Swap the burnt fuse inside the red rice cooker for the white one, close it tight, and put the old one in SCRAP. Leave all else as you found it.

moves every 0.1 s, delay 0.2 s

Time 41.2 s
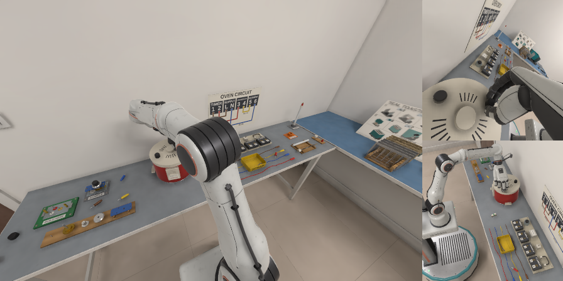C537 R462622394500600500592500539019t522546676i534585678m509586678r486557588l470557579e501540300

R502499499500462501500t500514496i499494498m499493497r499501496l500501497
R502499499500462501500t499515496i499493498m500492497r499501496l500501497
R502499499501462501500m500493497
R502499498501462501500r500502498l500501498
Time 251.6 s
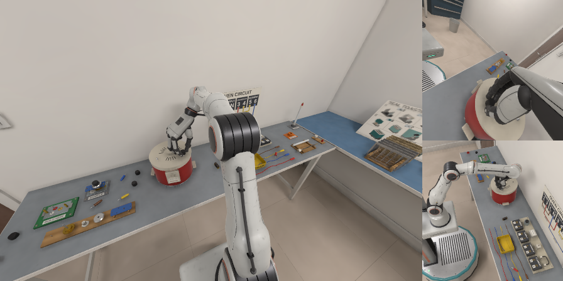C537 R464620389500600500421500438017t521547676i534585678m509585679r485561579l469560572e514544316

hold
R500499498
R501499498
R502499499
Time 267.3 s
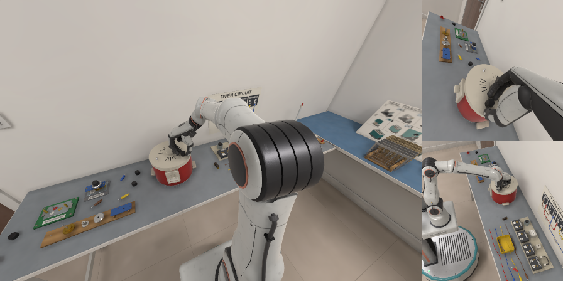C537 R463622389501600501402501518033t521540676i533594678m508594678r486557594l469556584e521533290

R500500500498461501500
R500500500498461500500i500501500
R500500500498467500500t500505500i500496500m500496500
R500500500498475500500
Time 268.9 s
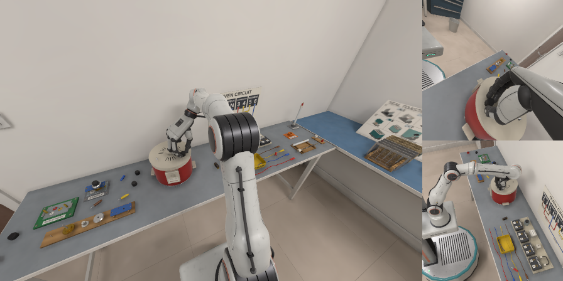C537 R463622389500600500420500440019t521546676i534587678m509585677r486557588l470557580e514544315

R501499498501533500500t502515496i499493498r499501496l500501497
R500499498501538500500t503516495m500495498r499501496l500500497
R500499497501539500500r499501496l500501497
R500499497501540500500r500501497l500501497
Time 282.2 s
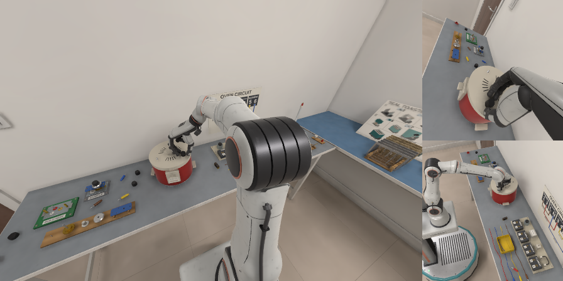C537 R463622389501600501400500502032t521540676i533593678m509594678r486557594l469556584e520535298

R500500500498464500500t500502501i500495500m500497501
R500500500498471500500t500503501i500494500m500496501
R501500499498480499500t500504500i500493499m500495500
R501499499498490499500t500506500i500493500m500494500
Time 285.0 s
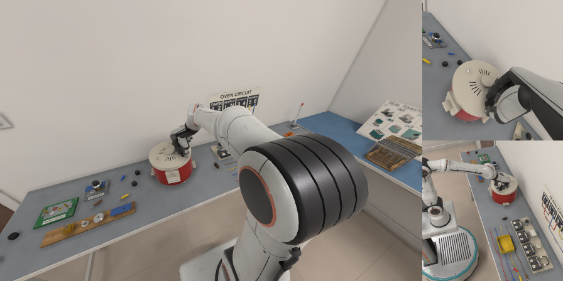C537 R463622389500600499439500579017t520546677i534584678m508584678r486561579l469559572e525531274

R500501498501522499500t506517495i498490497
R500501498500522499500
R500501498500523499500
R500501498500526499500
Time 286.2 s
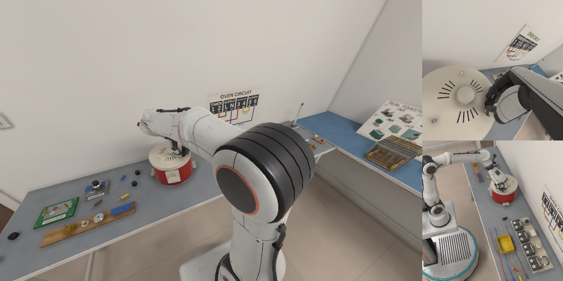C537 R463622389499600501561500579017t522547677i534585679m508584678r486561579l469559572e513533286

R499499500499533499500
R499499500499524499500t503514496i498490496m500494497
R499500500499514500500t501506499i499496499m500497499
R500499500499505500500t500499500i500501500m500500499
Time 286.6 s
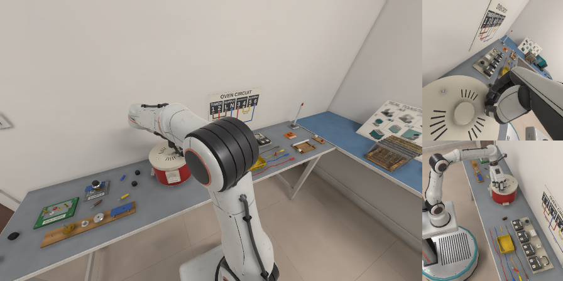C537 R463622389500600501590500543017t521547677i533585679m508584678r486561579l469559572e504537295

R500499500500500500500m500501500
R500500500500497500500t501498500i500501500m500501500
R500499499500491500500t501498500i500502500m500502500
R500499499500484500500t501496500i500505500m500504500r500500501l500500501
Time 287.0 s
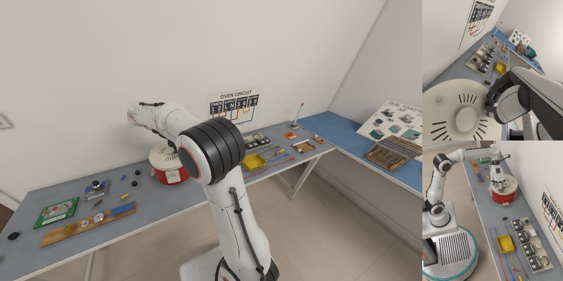C537 R463623389500600500595500532020t521545677i533587679m508586678r486561579l469559572e501539299

R501499499500475500500t500495500i500508499m500508499r500496504l500499502
R502499499500467501500i500505499m500507499r500497509l501497507
R502498499500462501500i500501500m501504500r500499506l501498504
R502498499500461501500i500499500m501500500r500500504l501498508
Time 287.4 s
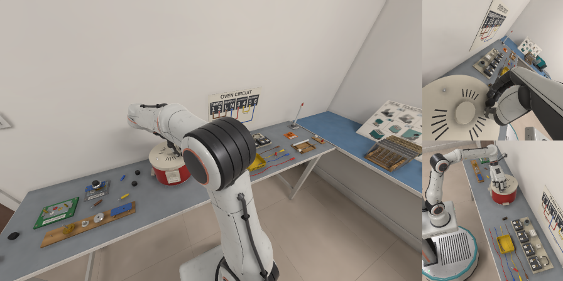C537 R463623389501600500581500558032t522541677i533594678m508593678r486558582l469558574e509535290

R502499499500461501500m500498500r500500503
R503499498500462501500l501499505
R503499498501463501500r500500503
R502499499501463502500r500500503
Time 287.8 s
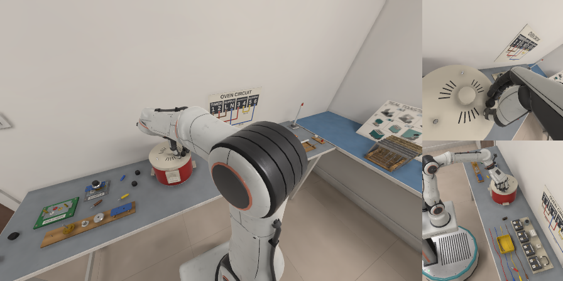C537 R463623389501600499536501593033t521539677i533593678m509594678r486557589l470555583e520532279

R501499499500468502500r500500503l500500501
R502499500500472501500
R502500500500475501500
R502499500500477502500
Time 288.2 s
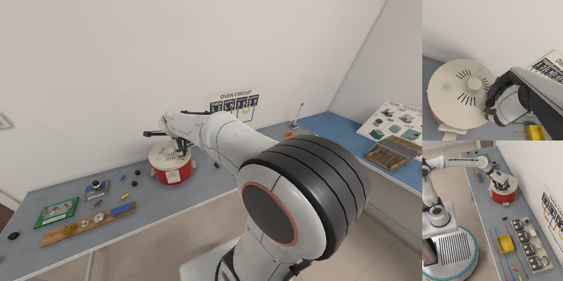C537 R463623388501600499486501599033t521539677i533593678m509593678r486557593l470555584e525531272

R502499500500479502500
R502500500500480501500
R501500500500479501500
R501499500499478501500
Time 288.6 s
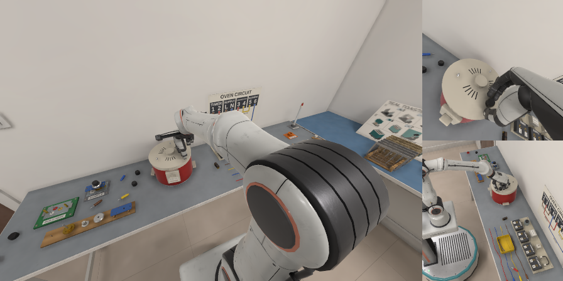C537 R463622389501600500456500590033t521539677i533593678m509593678r486557593l470555585e526531272

R501499500499477501500
R501499501499475502500
R500499501499472502500
R500499500499469501500
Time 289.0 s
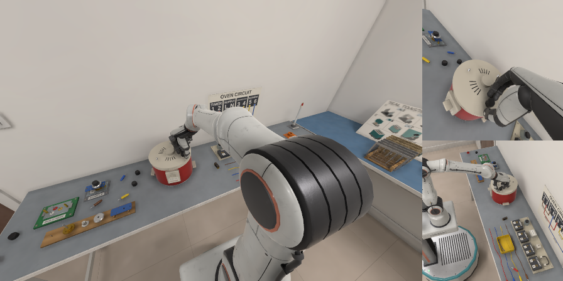C537 R464623389501600500430501571033t521539677i533593678m509593678r486557593l470555585e525531275

R500500500499467501500
R501500500499464501500
R501500501498462501500
R501499501498462501500
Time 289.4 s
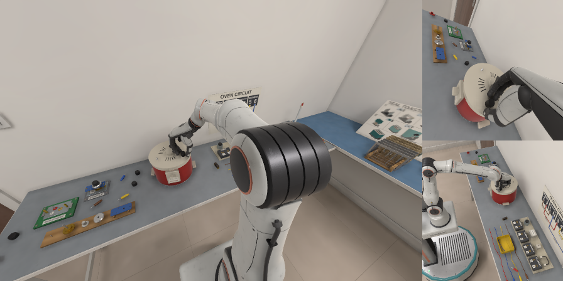C537 R463622389501600501404500526033t521539677i533593678m509593678r486557593l470555585e521533290

R501499501498461500500
R500499500498462500500
R500500499498466500500t500506500i500495500m500496500
R500500499498474500500
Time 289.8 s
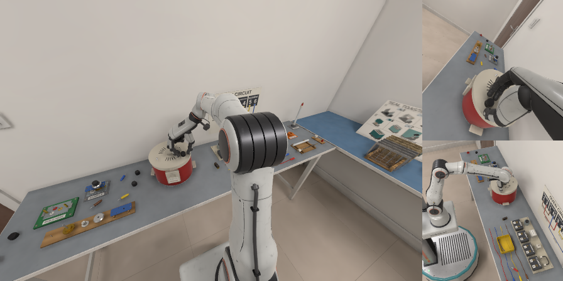C537 R464622389500600502403500476033t521539677i533593678m509593678r486557593l470555585e519537303

R500500500498483499500t500506500i500495500m500496500
R500500499498492499500t500505500i500495500m500496500
Rt500500499i500495500m500496500
R501499499t500499499i500500499m500495500
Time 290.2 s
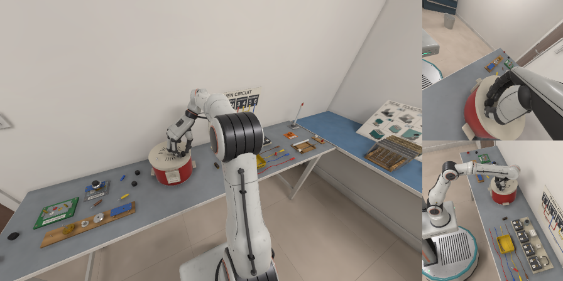C537 R463623389500600501421500439023t522545677i534588678m509589678r486557593l470555585e514544315

Ri500501499m500495500
Rm500495500
Rt500505499i500496500m500499499l501500499
Rt501510498i499494499m500498498r500500496l501501496
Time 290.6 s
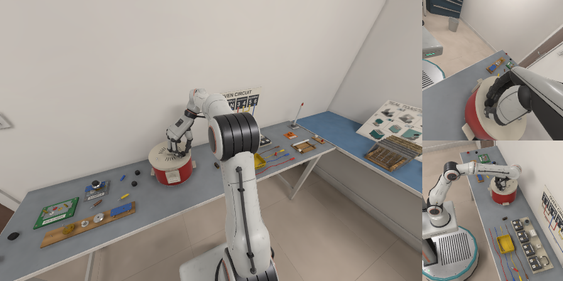C537 R463623389500600500421500439021t521543676i534587678m509584678r486557593l470555585e514544316

hold
R501499499500504500500t501513496i499494498m500494497r500500496l501501496
R501500499500512500500t502517495i499491497m500492496r500500496l501501496
R501500498500522500500t502517495r500500496
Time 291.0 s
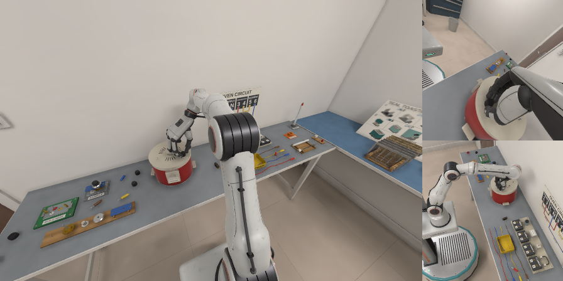C537 R463623389500600500421500439018t521545676i534586678m509585678r486557590l470556581e514544315

R501500498501531500500t503518494i498490497m499491496r499501496l500501497
R501500498501537500500t503521493i498489497m499490496r499501496l500501497
R501500497501540500500t504524492i497488496m499489495r500501496l500501497
R501501497501539500500t504525492r500501496l500501497
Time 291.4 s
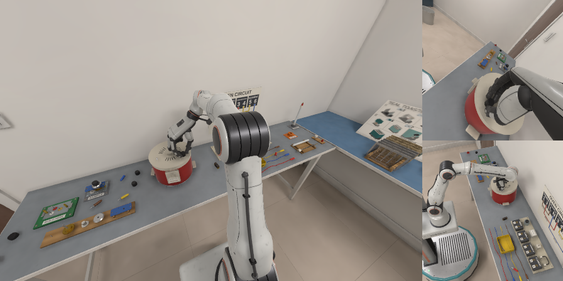C537 R463623389501600499404500472017t520546676i534585677m509584677r486558585l470557577e518538304

R501501497502540500500t505525492
R501501497502538500500i498488496m500489496r499502498l500501498
R500501497502535500500
R500502497501531500500
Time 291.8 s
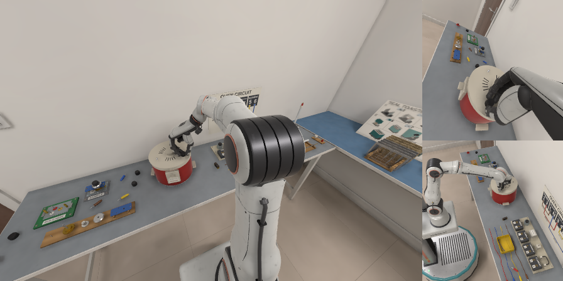C537 R463623389500600499405501530016t520547676i534584678m508583677r486559581l469559573e522533286

R500502497501529499500
R500502497501526499500
R500503497501524499500
R500503498500521499500
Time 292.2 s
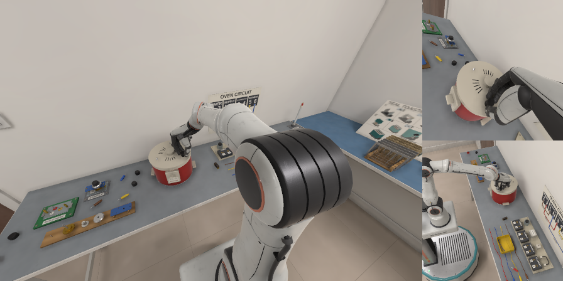C537 R463623389500600499424500565016t520547676i534584678m508583677r486560580l469559572e524531278

R499502498500517499500
R499502498500513499500
R500502498500511499500
R500502498500511499500t507525492i497487496r500501499
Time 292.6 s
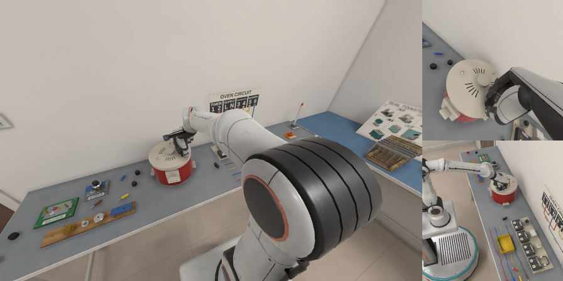C537 R463623389500600500448500586016t520547676i534584678m508583677r486560580l469559572e525531273

R500502498500511500500
R500502498500512500500
R500503498500513499500
R499503499500513499500
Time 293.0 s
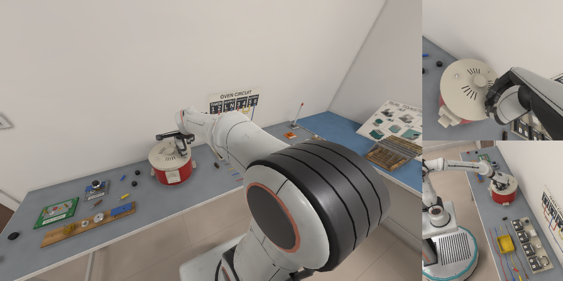C537 R463623389499600500465499594016t520547676i534585678m508583677r486561579l469559572e526531271

R499503499499513499500
R499503498499514499500
R499503498499516499500
R499502499500517499500
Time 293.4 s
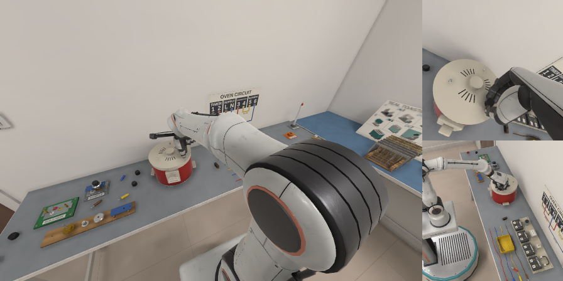C537 R463623389499600500481499598016t521547676i534585678m508583677r486561579l469559572e526531272

R499502499500519499500
R499502499500519499500
R499502499500519499500
R499502499500519500500
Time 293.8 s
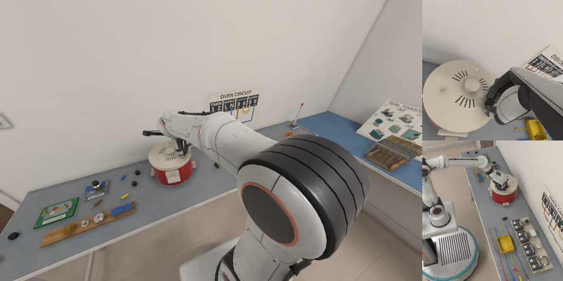C537 R463623389500600501507499600016t521547676i534585678m508583677r486561579l469559572e524531274

R499502500499519500500
R499502500499518499500
R499502500499519499500i497486495
R500502500499517499500
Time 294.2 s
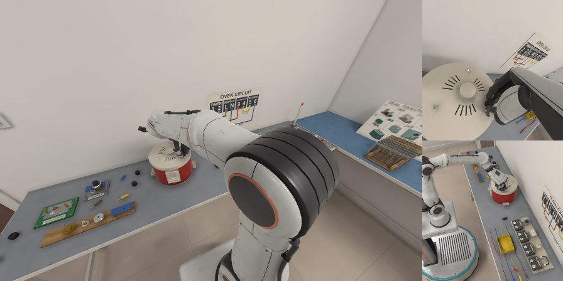C537 R463623389499600501534499594016t520547676i534585678m508583677r486561579l469559572e520532278

R500502500499512499500
R500502499500508500500
R500502499500507500500t509525492m500489495
R500502499499507500500
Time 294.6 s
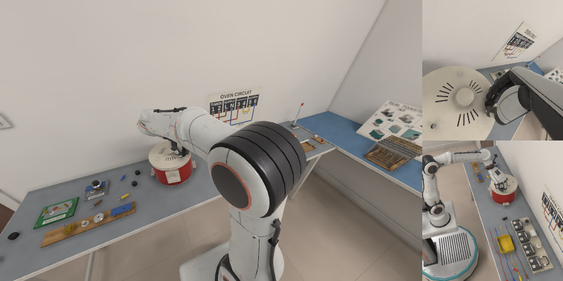C537 R463623389500600501556500583016t519547676i534584678m508584678r486561579l469559572e515533284

R500502499499506500500
R500502499499506500500
R500502499499507499500t510525492i497486495
R500502499500507499500
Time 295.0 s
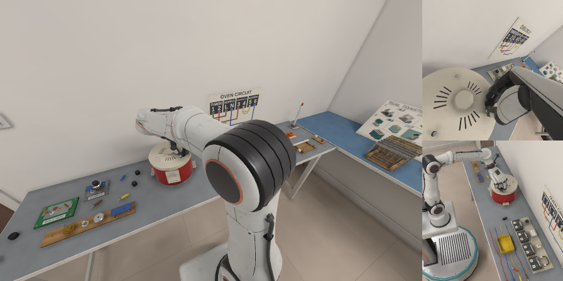C537 R463623389500600501562500579016t519547676i534584678m509584678r486561579l469559572e514533285

R500502499500507500500
R500502499499507500500
R500502500499507500500t511525492
R500502500500509500500
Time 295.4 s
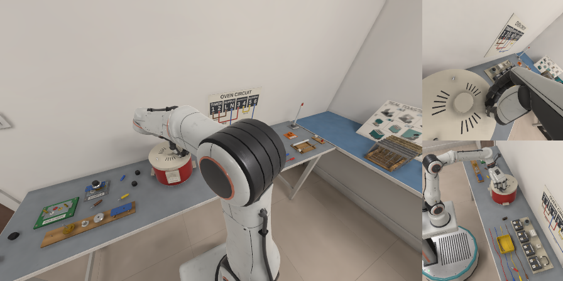C537 R463623389500600501569499573016t519547676i534584678m509584678r486561579l469559572e512534287

R500501499500514500500
R501499500500499500500t512525492
hold
R501500500
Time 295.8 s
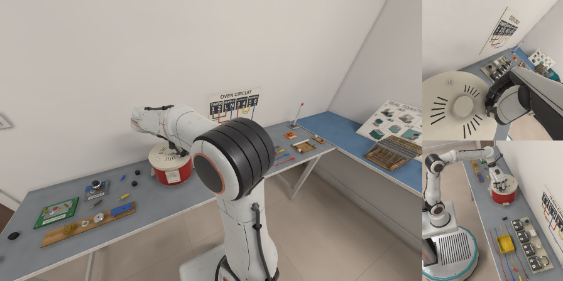C537 R463623389500600501578499562016t518547676i534584678m509584678r486561579l469559572e510535289

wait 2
R500499500t509521494i498488496m499491497
Rt504508498i499496499m500497499
Rt500499500i500501500m500501500
Rt500499500
Rt501498500i500502500m500501500
Rt501498500i500502500m500502500
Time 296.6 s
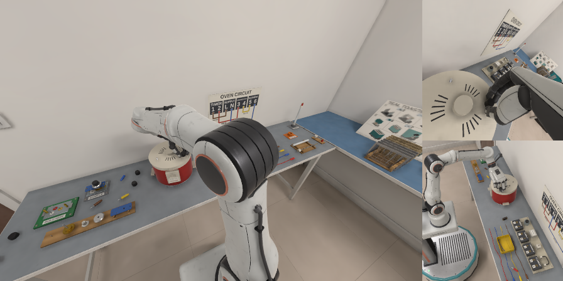C537 R463623389500600501574499568020t519544676i534586678m509585678r486561579l469559572e510534289

Rt501495500i500506500m500506500r500499501l500499501
Rt501495500i499507500m500509499r500500505l501498505
Rt501497500i499505500m500507500r500498505l500498504
Ri500502500m500502500r500497509l501498508
R501498499r500499506l500499505
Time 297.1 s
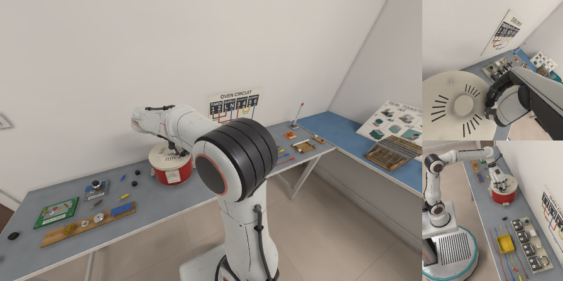C537 R463623389500600501574499568030t520540676i534591678m509591678r486560581l469558574e510534289

R501493499r500500505l500500504
R501488500r500500503l501500502
R499482500499499501500r500500503l501500502
R495479500498497501500r500500503l501500502
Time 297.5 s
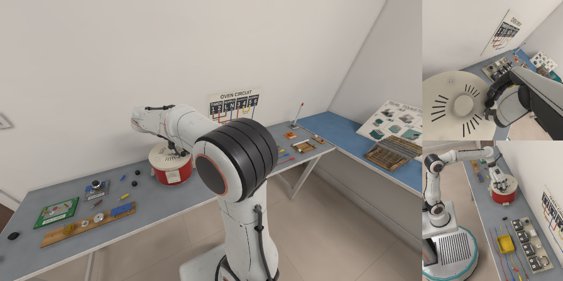C537 R463621389500600501574499567033t521539676i534593678m509593678r486558590l469557581e511534288

R485481501496492502500r500499502l500499502
R474487502494486503500
R469491503492482504500
R466491503491479504500l501500500
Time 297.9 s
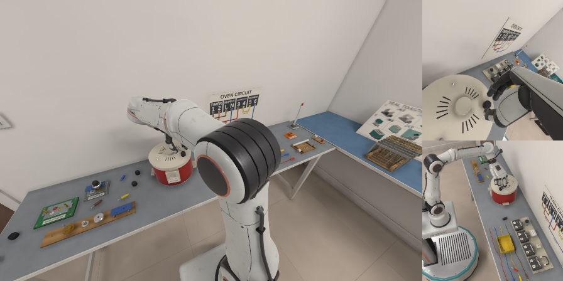C537 R459614389499600498570503572033t521539676i534593678m509593678r486558593l470556584e510534288

R466493503490477504500
R465495503490474505500
R467497503491473505500
R468498503492473505500
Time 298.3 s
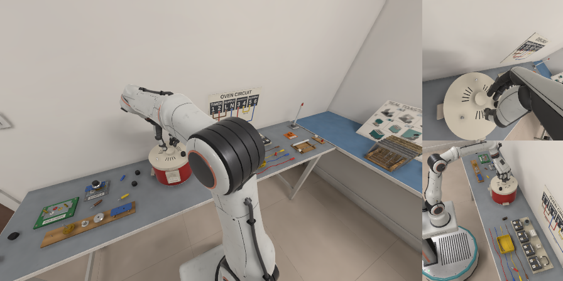C537 R443610389498598481540518590033t521539676i534593678m509593678r486557594l470555584e505537295

R470499502494473505500
R471501501495473505500
R471502501496472505500
R472503501497472506500
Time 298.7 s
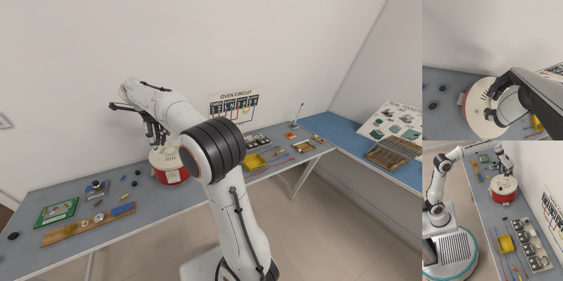C537 R431610390503596471506529596033t521539676i534593678m509593678r486557594l470555584e501540300

R473504501498473506500
R474506500499473506500
R474508500500473507500
R475509499500472507500
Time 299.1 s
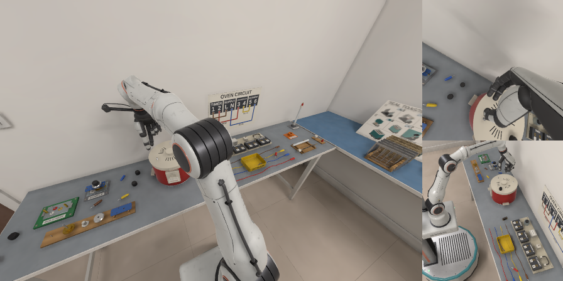C537 R417611390512594469460533586033t521539676i534593678m509593678r486557594l470555584e495545307

R476512499501472507500
R476515499502473507500
R478517499503473508500
R479520498503473508500
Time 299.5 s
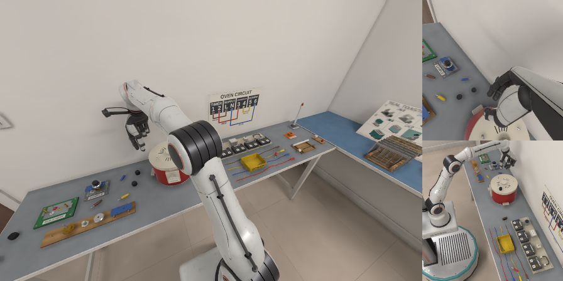C537 R408615390516595475430529565033t521539676i534593678m509593678r486557594l470555584e492548311

R480524498503474509500
R481529498504474509500
R485534498505474509500
R488539498504475510500
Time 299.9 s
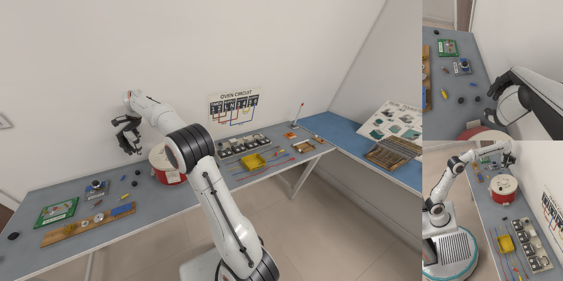C537 R396625391514598487405517527033t521539676i534593678m509593678r486557594l470555584e488554317

R492541499504478509500
R496539499503483508500
R498535498502487506500
R500528499501492504500
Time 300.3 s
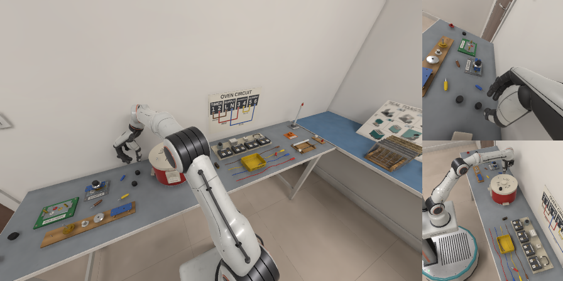C537 R391640391506600497400506497033t521539676i534593678m509593678r486557594l470555584e486559321

R501519499500496503500
R502511499
R502504499
hold
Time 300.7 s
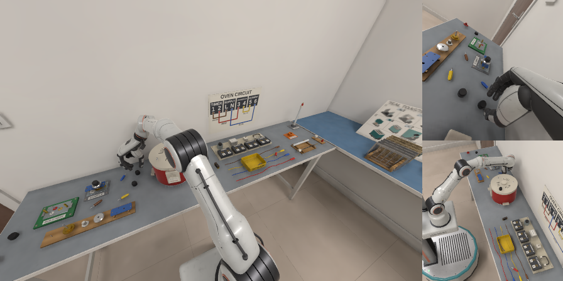C537 R390653391500600500402500482033t521539676i534593678m509593678r486557594l470555584e484563324

hold
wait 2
R501501498
R501504495
R502509493
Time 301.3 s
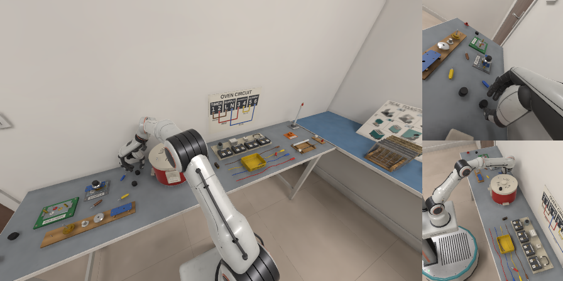C537 R390654391500600500402500483033t521539676i534593678m509593678r486557594l470555584e484562324

R502511494501499500500
R502511497
R501509498500500500500
R501506499
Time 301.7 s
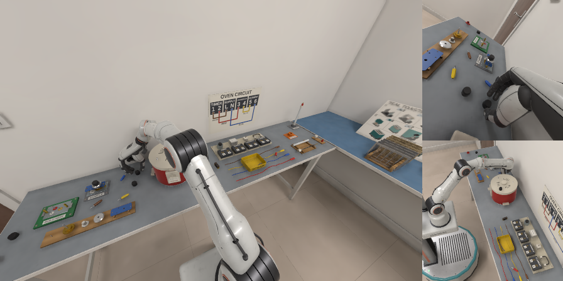C537 R390657389500600500402500482033t521539676i534593678m509593678r486557594l470555584e484562324

R501502499
hold
hold
Rt500502500i500497500m500498500
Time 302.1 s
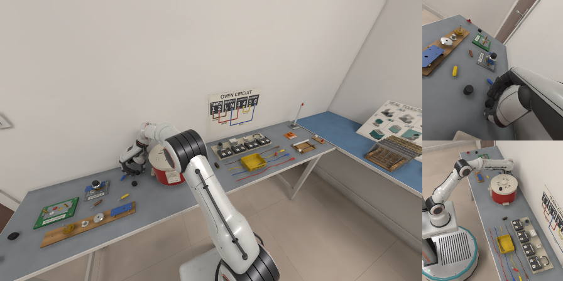C537 R390661388500600500402500482033t521539676i534593678m509593678r486557594l470555584e484563324

Rt500504500i500495500m500495500
Ri500495500
R501499500t500504500i500495500m500495500
Rt500503500i500495500m500495500
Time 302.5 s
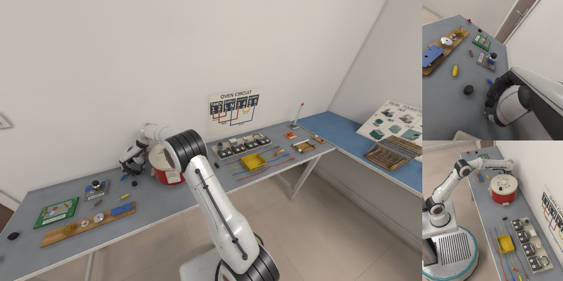C537 R390661388500600500402500482027t521542676i534590678m509590678r486557594l470555584e484563324

Rt500503500i500495500m500495500
Rt500499500i500494500m500501500
Rt501504499i499498499m500499499
Rt501512497i499496498m500496498r500501497l500501497
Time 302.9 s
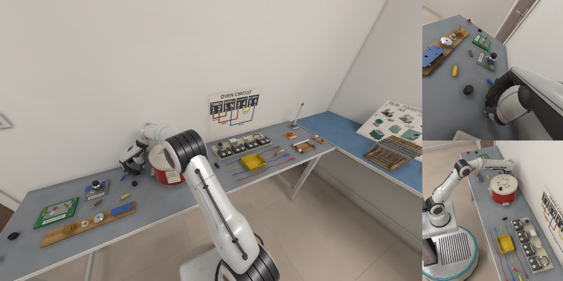C537 R390661388500600500402500482021t521543677i534585678m509585678r486557594l470555584e484563324

Rt502515496i499496498m500494498r500500496l501500496
Rt501511497m500495498r500500496l501501496
Rt501511497i498494498m500494498r500500496l501501496
Rr500500496
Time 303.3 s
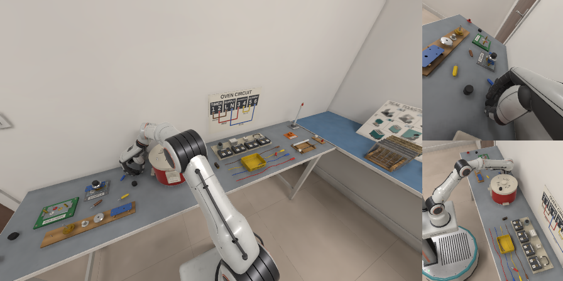C537 R390661388500600500402500482018t521546676i534584678m509586678r486557590l470556581e484563324

Rt501512497r500501496l500501497
Ri499494498r500501496l500501497
Rr500501496l500501497
Rt501513497r499501496l500501497
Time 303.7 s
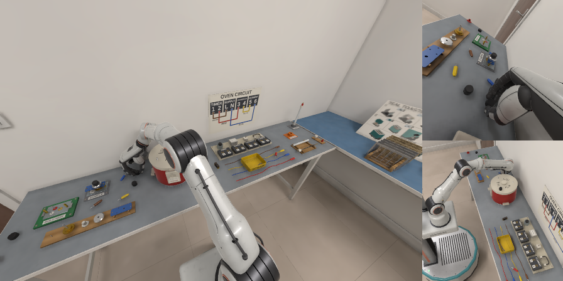C537 R390661388500600500402500482018t521545676i533584678m509586678r486558586l470557577e484563324

R501498500t501513496i499493498m499493497r499501497l500501497
R501493500t501514496r499502498
R502487499r500502498l500501499
R502479499501499501500
